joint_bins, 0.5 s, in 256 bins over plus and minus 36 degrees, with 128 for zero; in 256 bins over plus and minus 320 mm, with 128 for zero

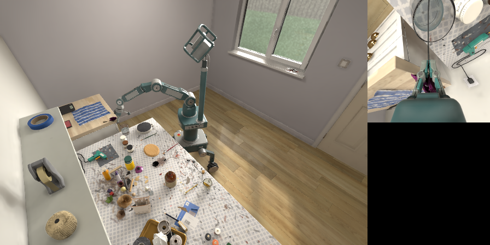R joints -1 52 63 20 46 -6, 737 60 145, 33 25 -91, 4 96 27, 2. Base. Camera 360 1421 1210, -15 -74 -65, -98 20 0

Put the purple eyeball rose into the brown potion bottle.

129 124 112 123 147 135 0 128 128 128
